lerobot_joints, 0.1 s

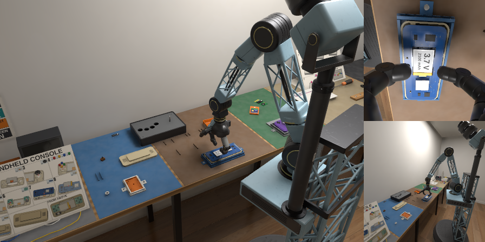R joints -24 17 -19 139 9 25 11, 479 46 71, 2 -2 -100, 98 -21 3, 39, tips 0 -32 158, 30 124 157, 0 30 160, -30 125 157. Torso joints 487. Base. Camera -438 1036 1115, 65 -53 -55, -65 -76 -3
{"j1.pos": -24.3, "j2.pos": 16.6, "j3.pos": -18.8, "j4.pos": 138.5, "j5.pos": 9.0, "j6.pos": 24.9, "j7.pos": 10.5, "grip.pos": 25, "thumb_x.pos": 0.0, "thumb_y.pos": -32.1, "thumb_z.pos": 158.3, "index_x.pos": 30.3, "index_y.pos": 124.1, "index_z.pos": 156.9, "middle_x.pos": 0.0, "middle_y.pos": 30.0, "middle_z.pos": 160.2, "ring_x.pos": -30.3, "ring_y.pos": 124.6, "ring_z.pos": 157.1, "t1.pos": 487.5, "forward.pos": 0.0, "left.pos": 0.0, "turn_left.pos": 0.0}

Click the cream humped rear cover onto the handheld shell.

{"j1.pos": -24.8, "j2.pos": 16.0, "j3.pos": -19.3, "j4.pos": 138.2, "j5.pos": 8.3, "j6.pos": 25.9, "j7.pos": 11.1, "grip.pos": 25, "thumb_x.pos": 0.0, "thumb_y.pos": -31.9, "thumb_z.pos": 158.4, "index_x.pos": 30.3, "index_y.pos": 124.1, "index_z.pos": 156.9, "middle_x.pos": 0.0, "middle_y.pos": 29.7, "middle_z.pos": 160.0, "ring_x.pos": -30.3, "ring_y.pos": 123.8, "ring_z.pos": 157.0, "t1.pos": 487.4, "forward.pos": 0.0, "left.pos": 0.0, "turn_left.pos": 0.0}
